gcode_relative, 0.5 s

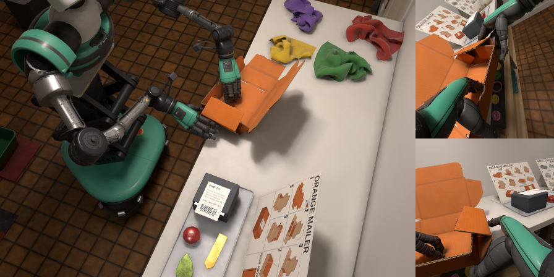R 529 -38 836, 59 50 -63, 75 -63 20, 96, tips 15 -8 123, 21 107 124, 3 116 123, -15 132 110, -31 111 98. L 541 126 820, 2 8 -100, -50 87 6, 96, tips 16 8 123, 21 -105 125, 4 -105 125, -13 -107 122, -28 -104 102. Base. Camera 818 -864 2073, -18 51 -84, 94 34 0

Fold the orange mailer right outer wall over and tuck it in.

T1 G91 G1 X11.4 Y-0.7 Z-2.1
T1 M100 (index) -0.2 -4.3 1.5
T2 G91 G1 X2.7 Y-0.6 Z4.2 A0.0 B0.0 C0.0 S95.9
T2 M100 (middle) -0.1 -0.9 -0.7
